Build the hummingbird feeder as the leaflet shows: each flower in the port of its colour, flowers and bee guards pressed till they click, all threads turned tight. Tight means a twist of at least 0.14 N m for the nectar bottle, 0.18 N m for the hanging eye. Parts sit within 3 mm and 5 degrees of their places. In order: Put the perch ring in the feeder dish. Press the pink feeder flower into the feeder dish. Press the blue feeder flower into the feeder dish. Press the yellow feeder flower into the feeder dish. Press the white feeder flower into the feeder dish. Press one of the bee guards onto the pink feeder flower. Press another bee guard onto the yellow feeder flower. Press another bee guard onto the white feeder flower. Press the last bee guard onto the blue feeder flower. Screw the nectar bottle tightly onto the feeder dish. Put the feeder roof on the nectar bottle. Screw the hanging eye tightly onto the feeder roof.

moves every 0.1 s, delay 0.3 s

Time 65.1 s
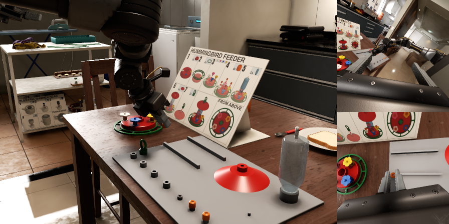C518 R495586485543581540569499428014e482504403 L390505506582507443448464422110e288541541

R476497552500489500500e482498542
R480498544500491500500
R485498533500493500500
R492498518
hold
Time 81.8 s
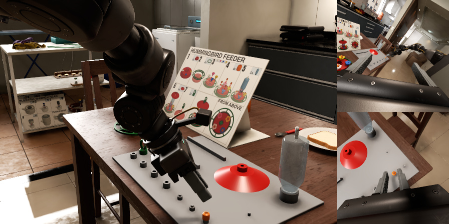C518 R519591389556583504508499400026e475496333 L390505506582507442448464422110e288541542

R500520500e503507507
R500512499e502504505
R499506500e501502502
Re501499501
R499500500500500500475
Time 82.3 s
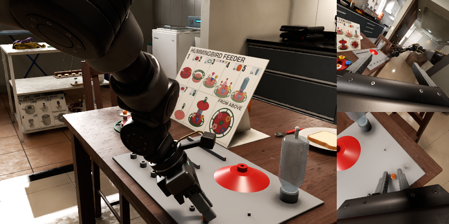C518 R520601389556583504508499400026e476500337 L390505506582507443448464422110e288541542

hold
hold
hold
hold
R500493500
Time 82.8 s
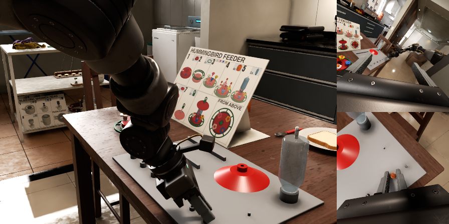C518 R520601389556583504508499400014e477500338 L390505506582507442448464422110e288541542

R500483500
R499471506500499500500
R497463515500497500500
R493469530500494500500
R490483546500490500500
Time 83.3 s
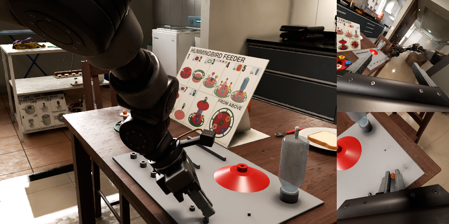C518 R519594390556583504509499400014e476497336 L390505506581507442448464422110e288541542

R487495556500488500500
R487499560500487500500
R485499559500487500500
R482499558500487500500e512505543
R479498556500487500500
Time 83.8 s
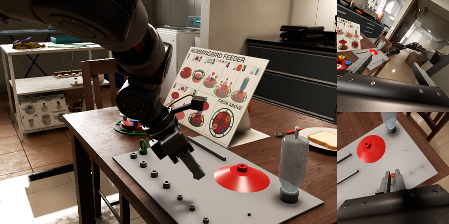C518 R514587414555583515527499404014e480498346 L390505506582507443448464422110e288541542

R477498557500487500500
R474499556500487501500
R472499554500487501500
R470499553500487500500
R468499552500487500500
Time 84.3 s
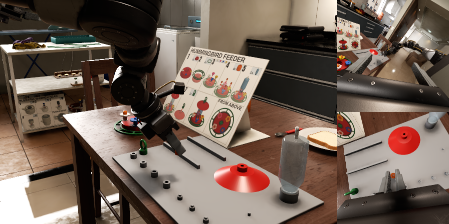C518 R503587442550583526547499412014e485501366 L390505506582507443448464422110e288541542

R467498552500487500500e499503545
R467498551500487500500e497502545
R469498551500487500500e495501544
R469499552500487500500
R471499554501487500500
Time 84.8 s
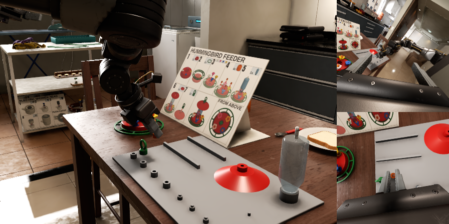C518 R489586465544583535564499423014e485504388 L390505506582507443448464422110e288541542

R473499554501488501500
R475498554500487501500
R475498554500487500500
R478498548500489500500
R482499538501491500500
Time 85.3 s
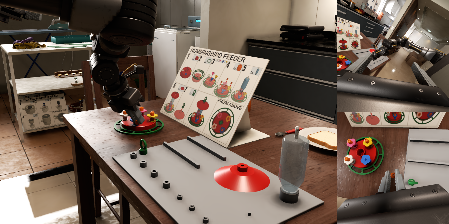C518 R475586491534583544579499439014e480506409 L390505506582507443448464422110e288541541

R489498524501494500500
R495500510
hold
hold
hold
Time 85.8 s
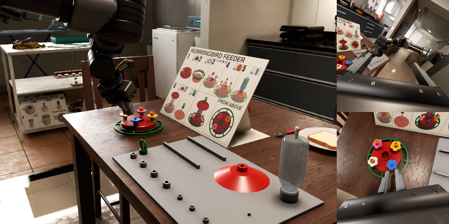C518 R467585508528583548587499450014e474506421 L390505506582507442448464422110e288541541

R506500509
R511501518
R513505521
R511510518
R506513510
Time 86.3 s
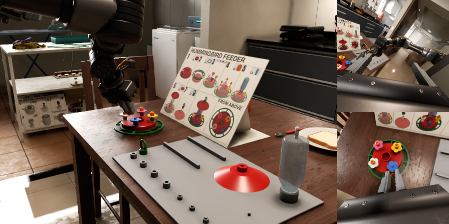C518 R470586512528583548587500450014e473507423 L390505506582507443448464422110e288541541

R502513504
R500512499
R500511499
R500510500e498503502
R500510500
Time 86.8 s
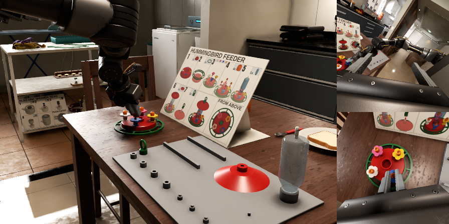C518 R472592516528583548587500450014e470510427 L390505506582507442448464422110e288541541

R500511499
R500510499
R501505499
R501501499
R501500499
